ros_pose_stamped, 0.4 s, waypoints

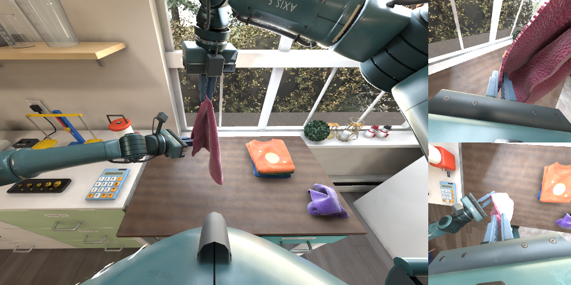R 477 22 1205, 12 13 -98, 33 -94 -8, 8. L 508 75 1016, 59 -69 -43, -75 -66 1, 8. Base. Head 0 43. Camera 112 0 1378, 73 0 -68, 0 -100 0
right_pose: {position: {x: 0.4771, y: 0.0225, z: 1.2046}, orientation: {x: -0.983, y: -0.164, z: -0.070, w: 0.054}}
right_gripper: {position: 0.0075}
left_pose: {position: {x: 0.5078, y: 0.0751, z: 1.0165}, orientation: {x: 0.771, y: -0.347, z: 0.484, w: 0.227}}
left_gripper: {position: 0.0083}
base: {forward: 0.0000, left: 0.0000, turn_left: 0.000}
head: {pan: 0.001, tilt: 0.753}

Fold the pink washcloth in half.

right_pose: {position: {x: 0.4769, y: 0.0224, z: 1.2049}, orientation: {x: -0.983, y: -0.164, z: -0.070, w: 0.054}}
right_gripper: {position: 0.0081}
left_pose: {position: {x: 0.5092, y: 0.0744, z: 1.0161}, orientation: {x: 0.769, y: -0.348, z: 0.487, w: 0.225}}
left_gripper: {position: 0.0033}
base: {forward: -0.0001, left: -0.0001, turn_left: 0.000}
